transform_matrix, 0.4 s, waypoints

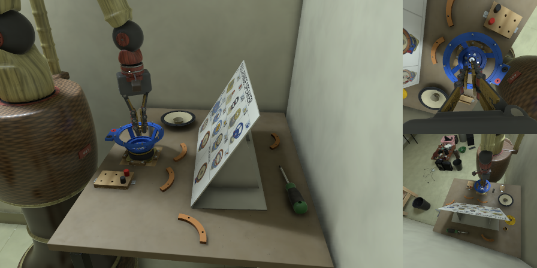R 394 46 96, 1 -1 -100, -80 -60 -1, 7. Camera 828 -681 539, -26 83 -49, 95 30 -1
matrix: 0.600 -0.800 0.013 0.394 -0.800 -0.600 -0.006 0.046 0.013 -0.006 -1.000 0.096; gripper: 0.007

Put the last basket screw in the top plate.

matrix: 0.598 -0.801 0.016 0.394 -0.801 -0.598 -0.002 0.049 0.011 -0.012 -1.000 0.076; gripper: 0.000
